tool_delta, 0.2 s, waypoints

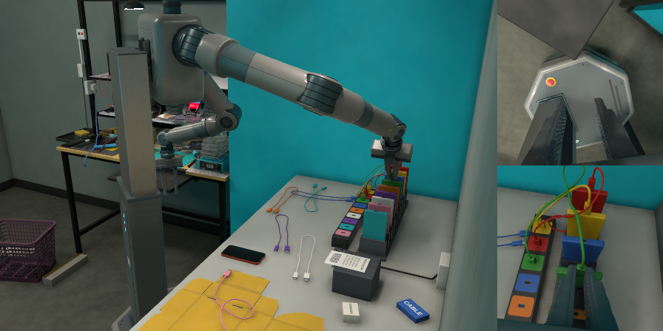R 513 602 1533, 25 82 52, 90 0 -44, 12. L -370 869 1995, 6 97 -23, 97 0 26, 40. Base. Camera 1605, 0 35 94, 100 0 0

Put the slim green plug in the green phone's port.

R490499511500498500488 L499501500500500500500 B500500500
